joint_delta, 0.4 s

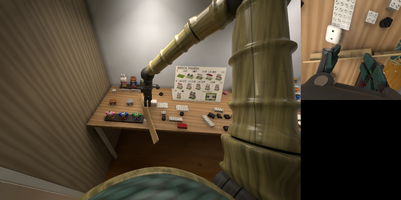R joints 139 20 23 112 -46 -43 -25, 690 -170 853, 0 0 -100, -93 38 0, 66. Torso joints 520. Base. Head -16 41. Camera 131 -25 1377, 72 -21 -66, -28 -96 0

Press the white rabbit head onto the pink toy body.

R460523486421498473446500 B500500500 E501500
